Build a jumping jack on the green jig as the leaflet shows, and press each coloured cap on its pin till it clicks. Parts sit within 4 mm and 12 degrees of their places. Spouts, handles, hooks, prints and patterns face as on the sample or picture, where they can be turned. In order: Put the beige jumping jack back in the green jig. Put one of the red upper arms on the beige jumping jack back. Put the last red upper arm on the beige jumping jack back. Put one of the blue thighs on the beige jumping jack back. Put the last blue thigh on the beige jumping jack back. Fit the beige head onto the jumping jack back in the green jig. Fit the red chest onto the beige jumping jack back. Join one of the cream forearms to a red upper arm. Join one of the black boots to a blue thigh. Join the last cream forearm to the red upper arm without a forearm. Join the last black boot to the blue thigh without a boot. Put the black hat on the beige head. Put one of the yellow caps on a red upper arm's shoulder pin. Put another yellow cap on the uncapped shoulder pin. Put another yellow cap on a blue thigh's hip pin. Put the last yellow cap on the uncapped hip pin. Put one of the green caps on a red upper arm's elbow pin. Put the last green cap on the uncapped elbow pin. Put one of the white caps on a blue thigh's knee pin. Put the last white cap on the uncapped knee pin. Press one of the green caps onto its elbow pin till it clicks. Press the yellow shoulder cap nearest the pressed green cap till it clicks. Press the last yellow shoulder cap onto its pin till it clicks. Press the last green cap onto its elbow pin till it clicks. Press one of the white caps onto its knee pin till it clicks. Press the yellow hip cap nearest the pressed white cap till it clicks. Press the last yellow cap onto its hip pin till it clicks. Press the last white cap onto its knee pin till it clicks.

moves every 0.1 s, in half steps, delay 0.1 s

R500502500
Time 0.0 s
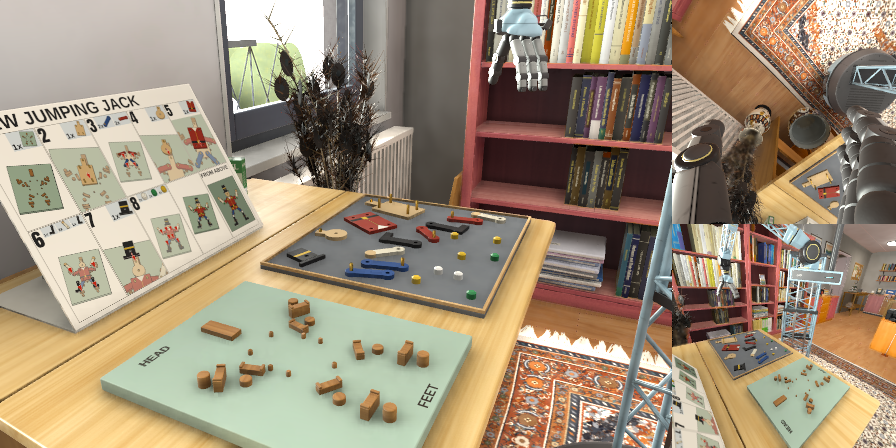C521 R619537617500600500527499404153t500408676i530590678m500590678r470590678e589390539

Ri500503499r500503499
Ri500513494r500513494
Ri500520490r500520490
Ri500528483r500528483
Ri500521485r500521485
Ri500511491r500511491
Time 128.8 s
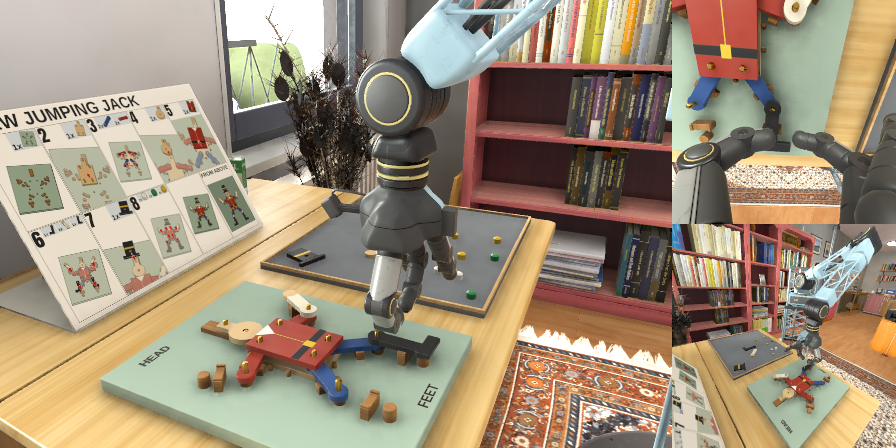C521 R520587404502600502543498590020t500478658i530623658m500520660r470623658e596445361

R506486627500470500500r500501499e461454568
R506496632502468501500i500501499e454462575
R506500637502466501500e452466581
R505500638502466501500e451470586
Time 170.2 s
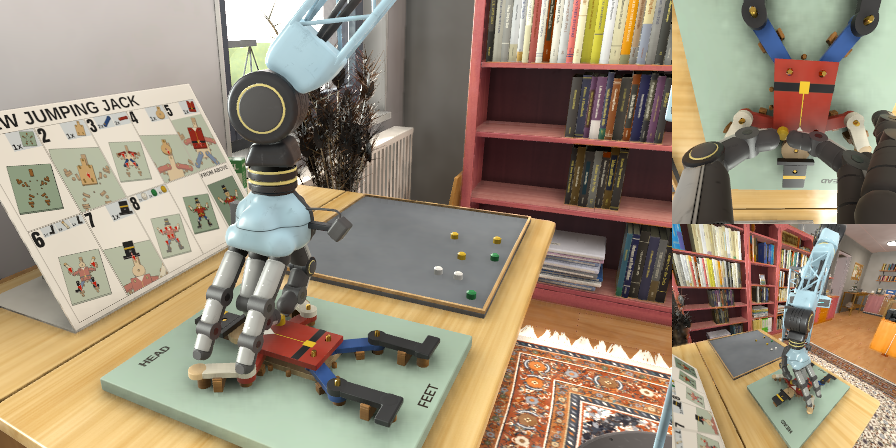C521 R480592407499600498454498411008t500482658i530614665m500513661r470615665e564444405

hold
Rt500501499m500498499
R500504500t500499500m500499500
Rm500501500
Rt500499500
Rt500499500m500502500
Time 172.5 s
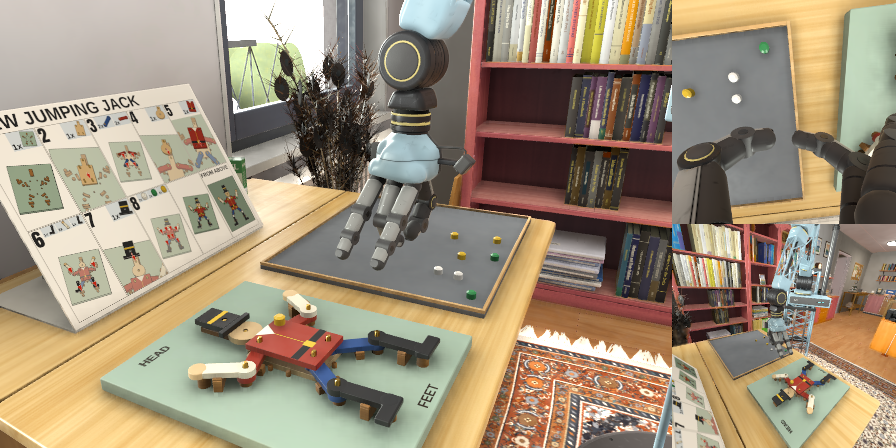C521 R530582452498600497439497421019t500478658i530625657m500520661r470625657e577412433

R594516589501508498500
R590520584501510498500
R580526574498508499500e512488583
R570536564498506499500e506500581
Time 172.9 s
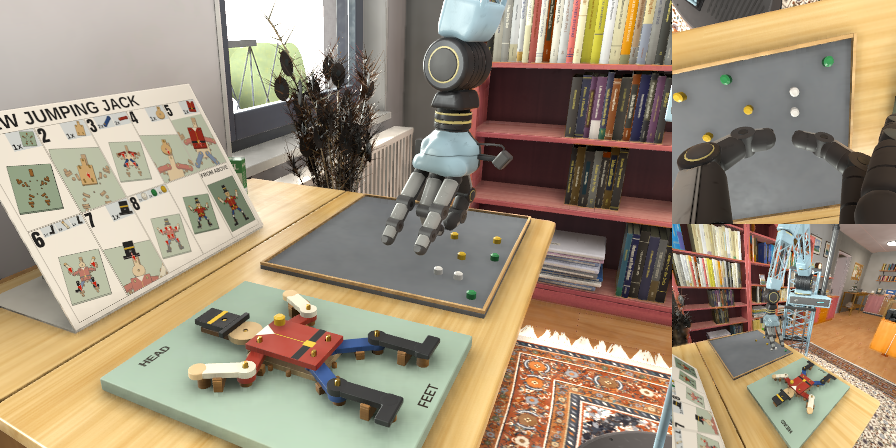C521 R549585470498600498434497425019t500478658i530625657m500520661r470625657e580408452

R549544545501504498500e499510570
R529546525501504498500e493518551
R510536510e493514524
R502520501e500500503
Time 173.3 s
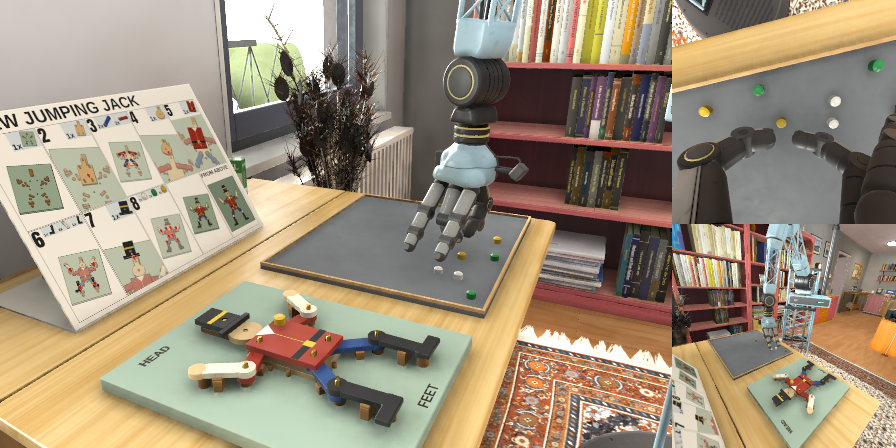C521 R558594478498600498432497427019t500478658i530625657m500520661r470625657e578412469

Re507490490
hold
hold
R500510500
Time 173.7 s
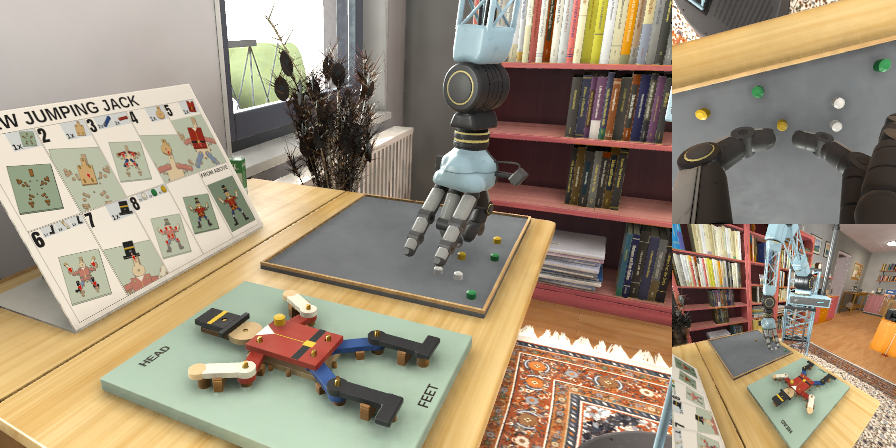C521 R558595478498600498432497427019t500478658i530625657m500520661r470625657e577414471

R502524501
R502532501
R499530502
R500522500
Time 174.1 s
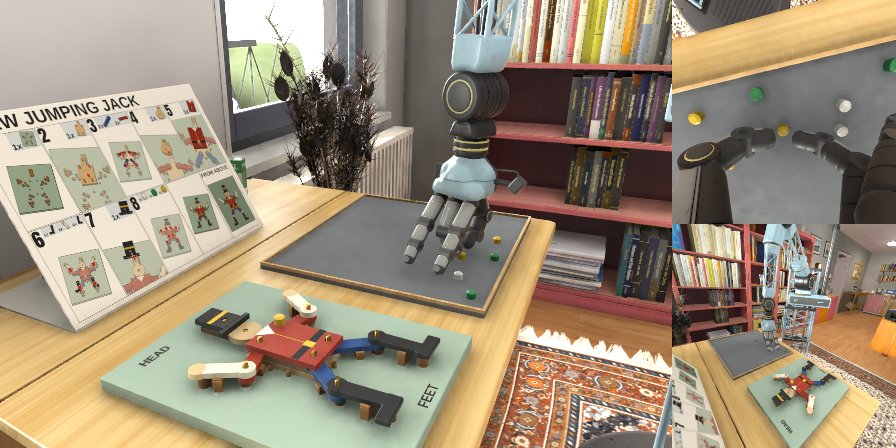C521 R558599478499600498432497427019t500478658i530625657m500520661r470625657e575417473

hold
hold
hold
Rt500502500m500497500
Rt500505500m500494500
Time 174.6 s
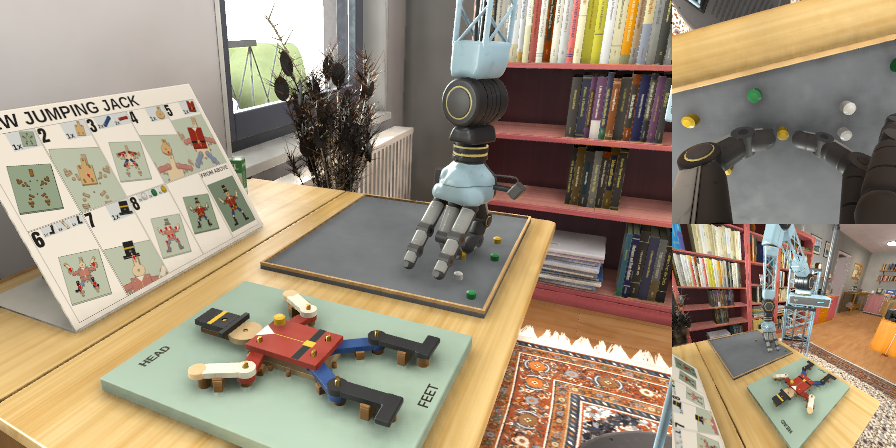C521 R558601478498600498432497427019t500478658i530625657m500520661r470625657e574419475

Rt500505500
Rt500504500m500494500
Rt500504500m500494500
Rt500504500m500494500
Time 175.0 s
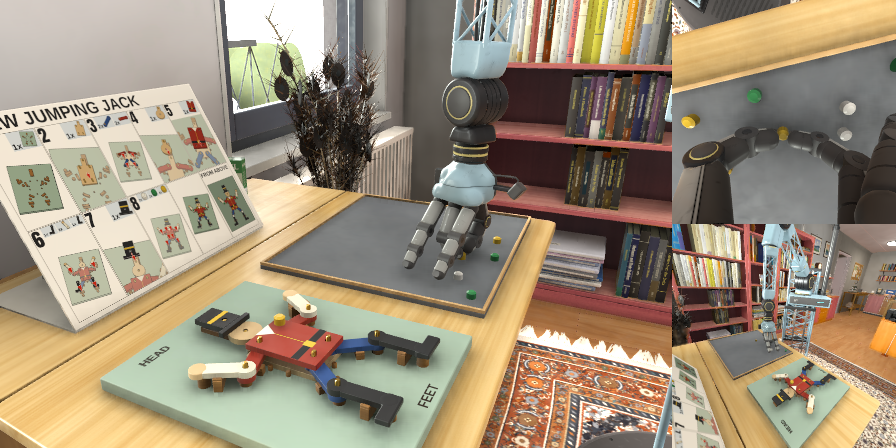C521 R558601478498600498432497427009t500482658i530625657m500514661r470625657e574419475

Rt500500499i500499501m500497498r500498502
Ri500497503r500495505
Ri500496503r500494505
Ri500496503m500498498r500496503
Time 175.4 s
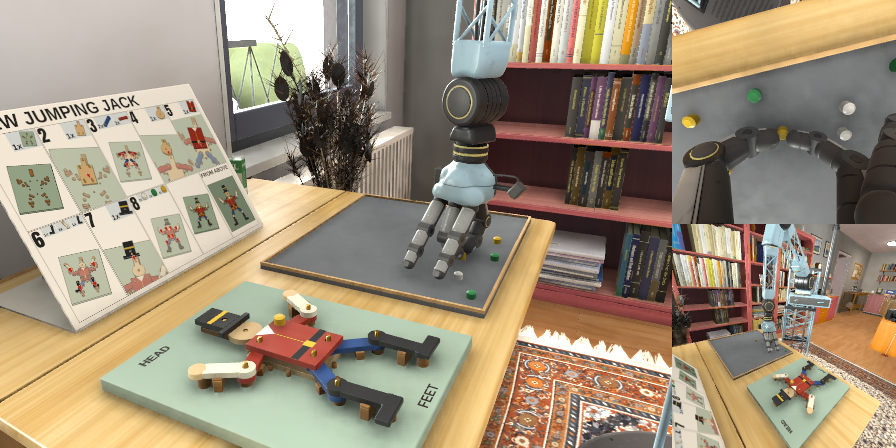C521 R558601478498600498432497427008t500482659i530624658m500513661r470624658e574419475

R500500500t500501499i500497502
R500490500i500495504r500502498
R498472499
R496446495
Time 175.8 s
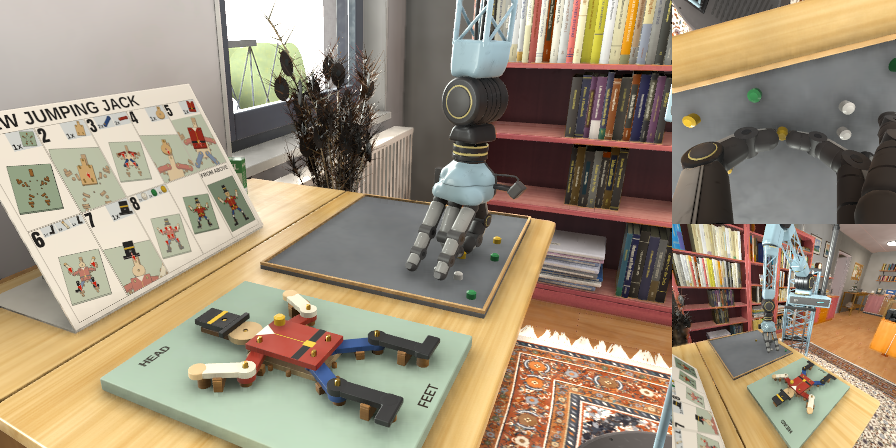C521 R558600478498600498432497427008t500481658i530619662m500512660r470614666e574418475

R488430486
R460434459
R433452432e524460397
R409470411e512480408
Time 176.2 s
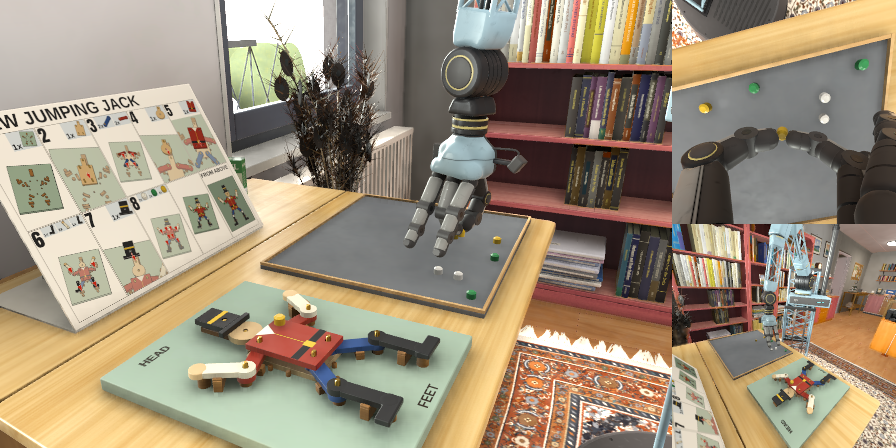C521 R554587475498600497432497427008t500481658i530615665m500512660r470614666e581408463

R402480406
R397486400
R393490395
R393494395
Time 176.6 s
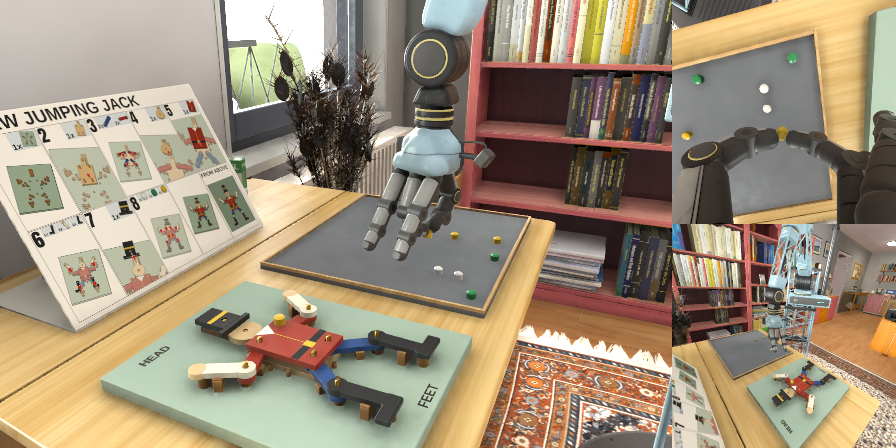C521 R535582456499600498432498427008t500481658i530615665m500512660r470614666e580408443

R394496397
R394498397
R393500395e487538425
R395502396e485544428
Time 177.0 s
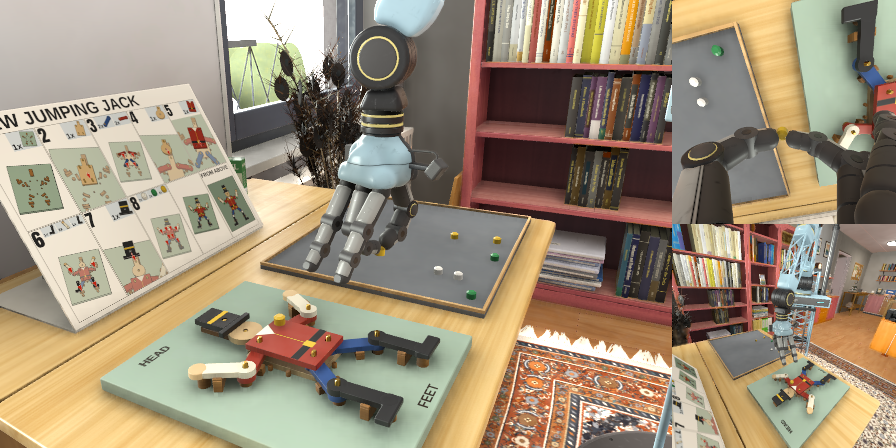C521 R513580435499600498432498427008t500481658i530615665m500512660r470614666e575416426

R395502396e483548434
R399506401e481554444
R402510406e479560451
R411520415
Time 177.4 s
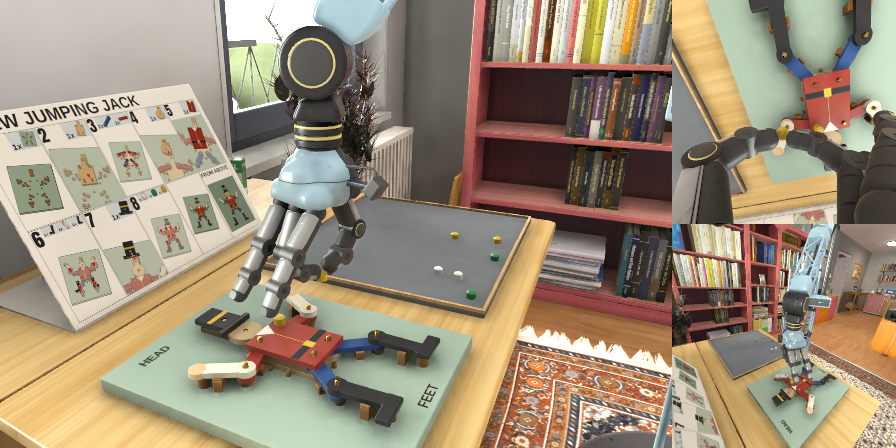C521 R491580414499600498432498427008t500481658i530615665m500512660r470614666e570428412

R423526425
R447540450
R471544475i500499501m500499500
R490532493
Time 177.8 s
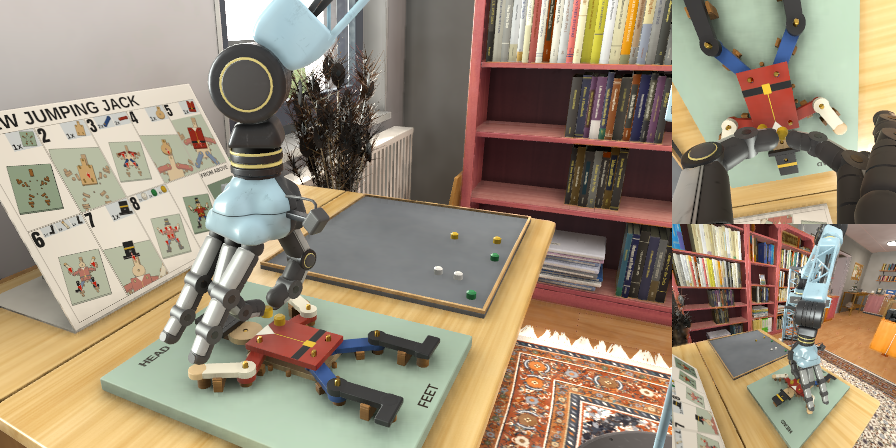C521 R476585398499600499432499427008t500481658i530615665m500512660r470614666e565443404

R497514500t500502499m500498500
hold
R502502501i500501499
Rt500503499
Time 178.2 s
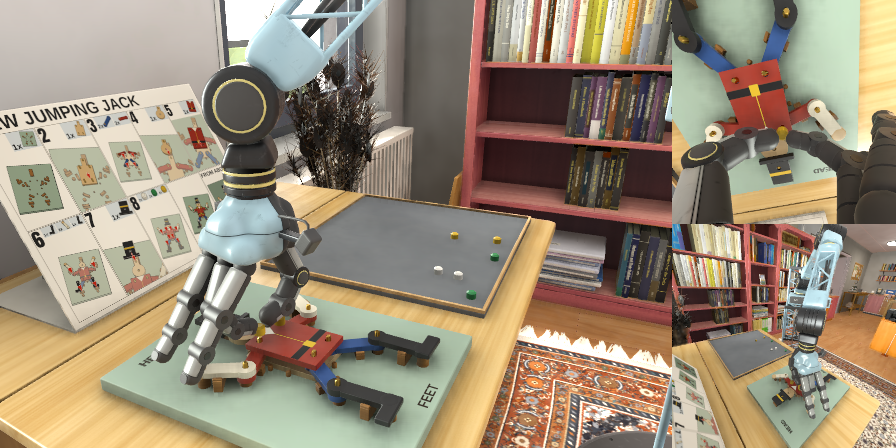C521 R474589397499600498432498427008t500482658i530615665m500513661r470614666e563447404

hold
Rt500502499i500499500
R500502503
hold
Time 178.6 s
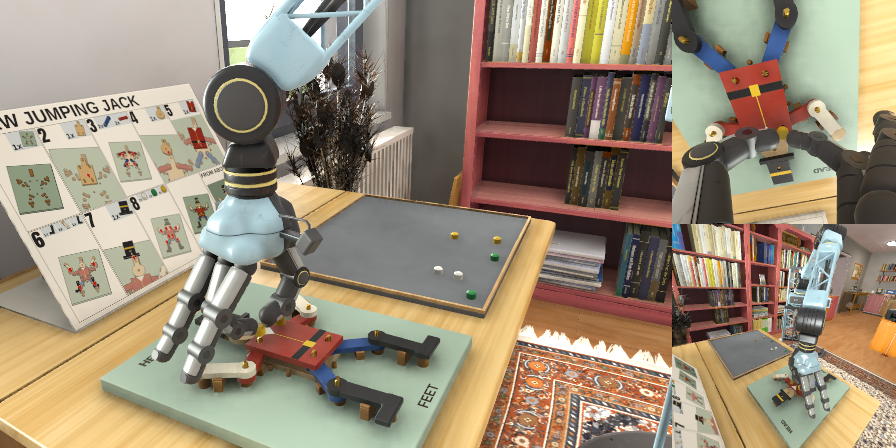C521 R474589397498600498432498427008t500482658i530615665m500513661r470614666e563447404

hold
hold
R498508499
R498514499
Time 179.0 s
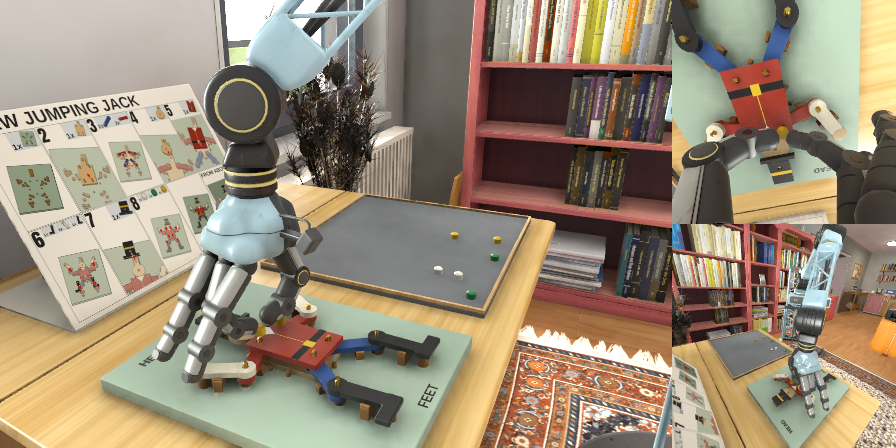C521 R474589398498600498432498427008t500482658i530614665m500513661r470614666e563446404

R500516500
R500512500
hold
R500504500m500497498
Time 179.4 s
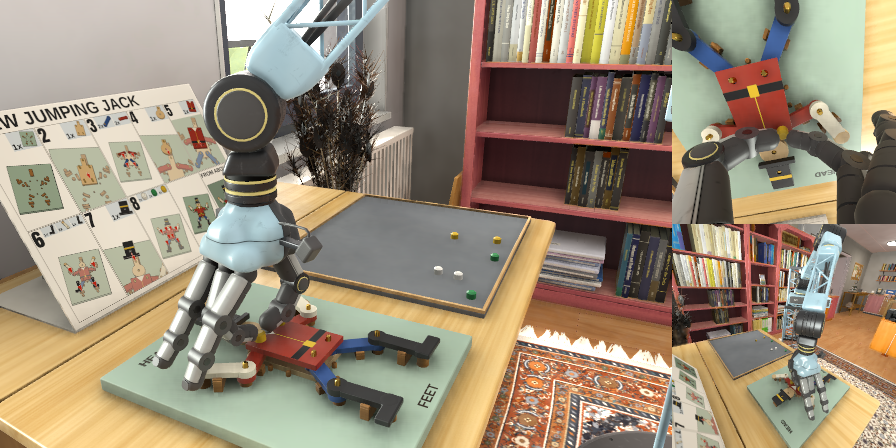C521 R474591397498600498432498427008t500482658i530614665m500513661r470614666e563448404

hold
hold
Rr500504497
R500504500t500501500m500499500r500502499
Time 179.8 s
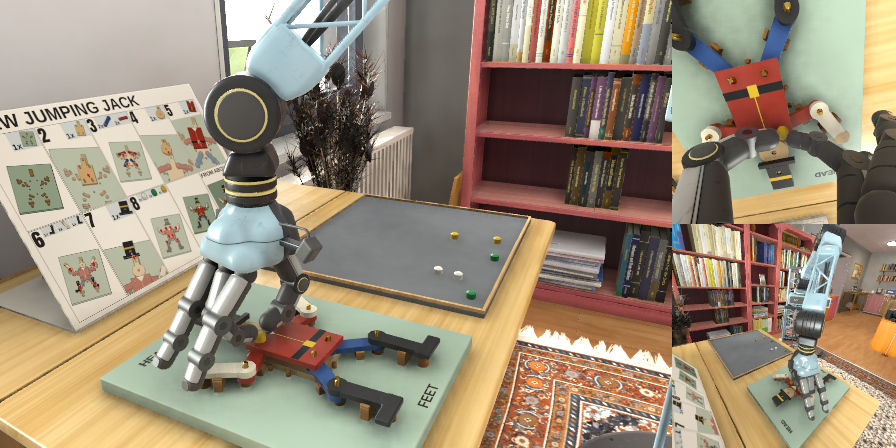C521 R474592397498600498432498427008t500482658i530614665m500513661r470614666e563448404

Rt500499500m500501500r500501500
Rr500499501
Rt500498500m500502500
Rm500502500
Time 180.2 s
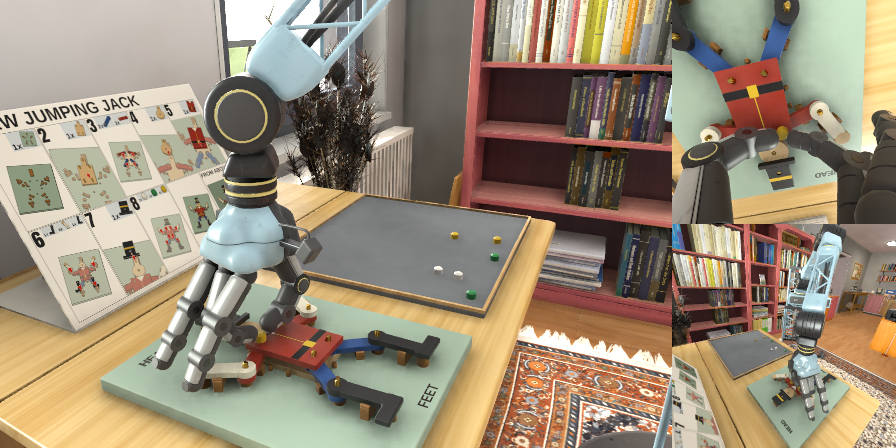C521 R474592397498600498432498427009t500482658i530614665m500514661r470614666e562448404

Rt500496500i500502499m500504500r500502499
R502500501t500496500i500506496m500506500r500506495
R505482506t500498500i500508494r500507494
R511462515i500507495m500503499r500505496
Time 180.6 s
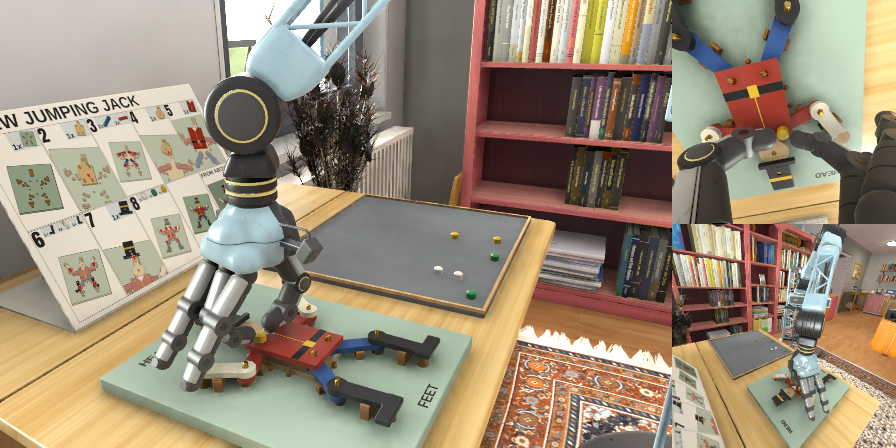C521 R475592398498600498432498427018t500478658i530618663m500518661r470616665e563448404

R531452542500502500500i500505496r500508493
R555462571500506500500m500500499r500505496e532418528
R572476593500508500500i500501499r500505496e532416538
R580486601500508500500r500504496e531422546
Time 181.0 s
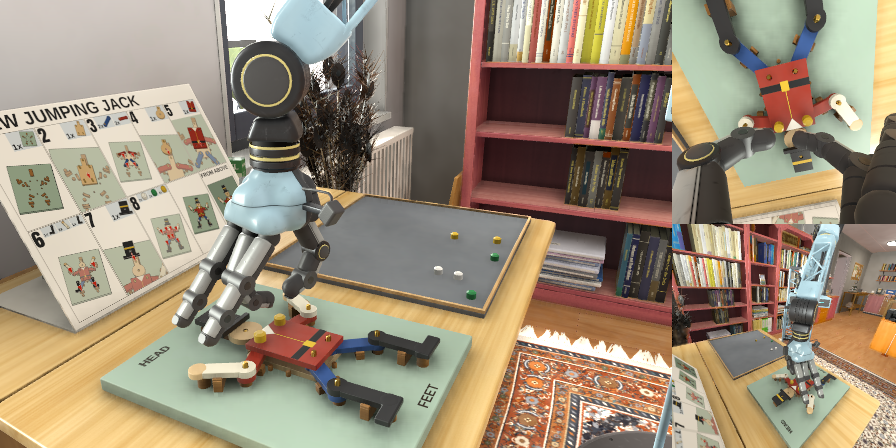C521 R482583408498600498430497428019t500478658i530624658m500520660r470621660e567437408

R585496605501506498500e528430554
R585500608501506498500r500503497e525438557
R587502609500508497500r500505496e523442561
R586504610500508497500
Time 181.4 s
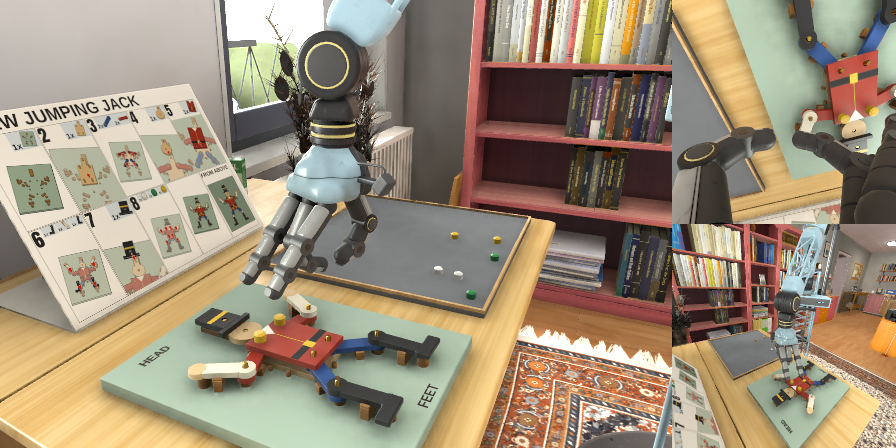C521 R500582429497600498427497432019t500478658i530624657m500520660r470621660e571424419

R586504610501508498500r500503497
R586506610501508498500
R587506609501508498500
R587508609501508498500
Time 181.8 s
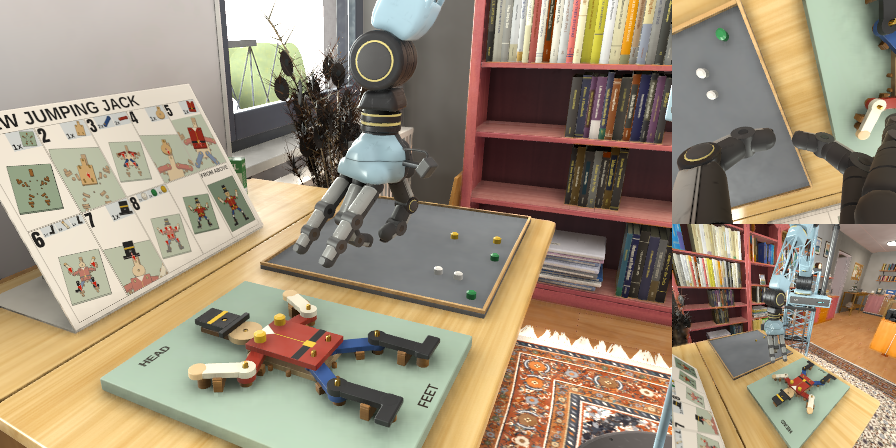C521 R518582451498600498423497436019t500478658i530624657m500520660r470625656e574415434

R585508608501508498500
R587510609500508500500
R586512610500508500500e529474587
R585514608501508498500
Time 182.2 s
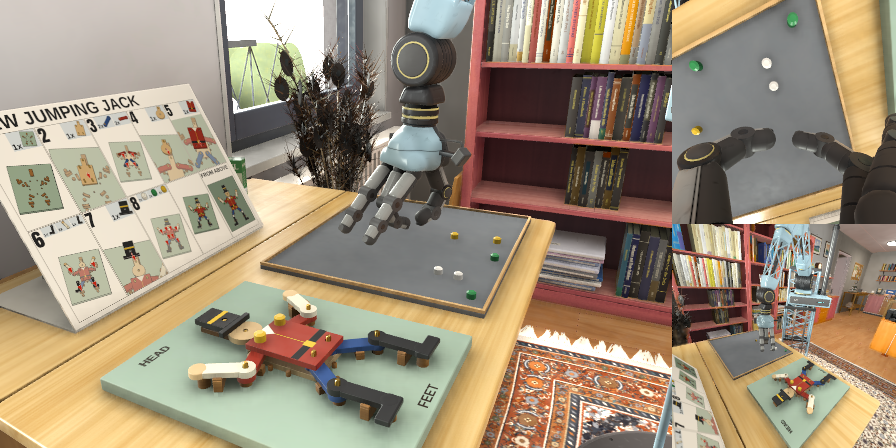C521 R535583473497600498420497441019t500478658i530624657m500520660r470625656e578410452

R582516602500506497500
R576518596500506500500
R571526590500506500500
R562534578501506498500
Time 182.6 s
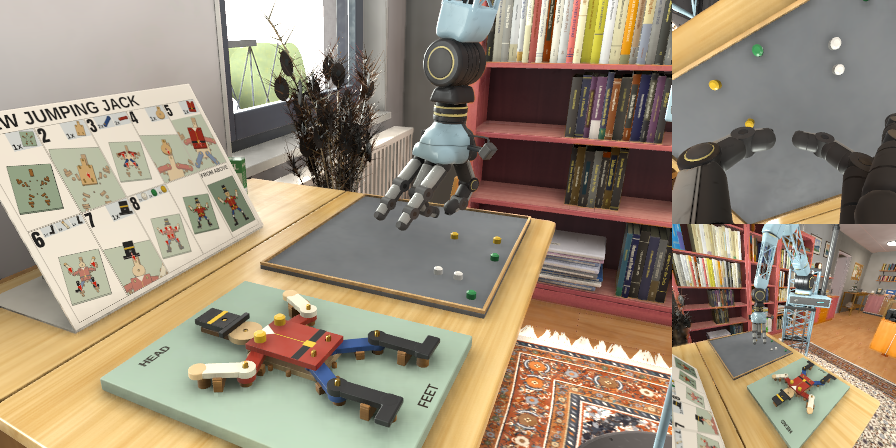C521 R552586494497600498417496444019t500478658i530624657m500520660r470625656e582409473

R542540552501504498500
R522544528
R507532510
hold
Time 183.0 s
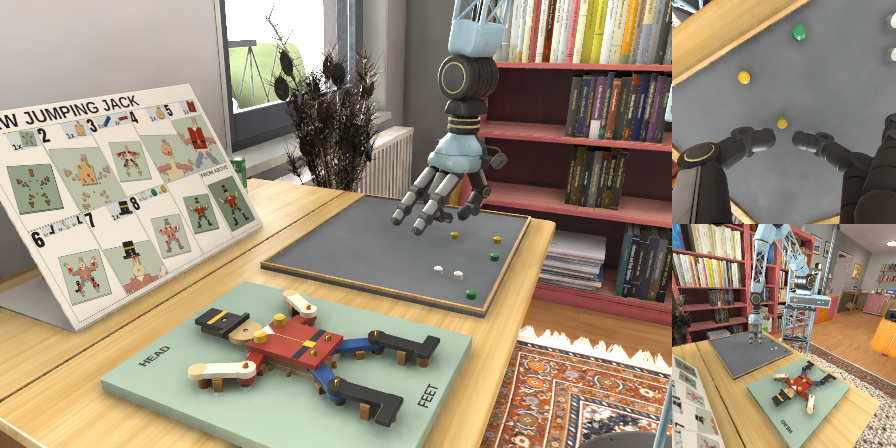C521 R560594503498600498416497446019t500478658i530624657m500520660r470625656e583414488

hold
hold
R500516500
R500528500
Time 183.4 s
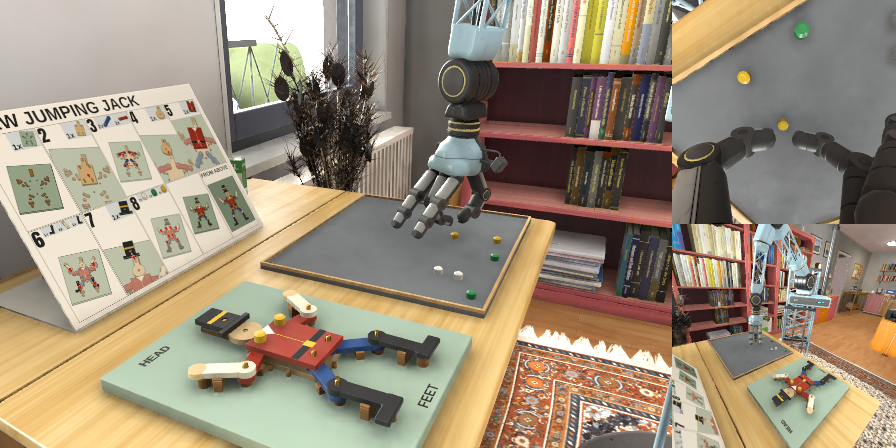C521 R560595503498600499416497446019t500478658i530624657m500520660r470625656e582415489

R500534500
R500528500
R500516500
hold
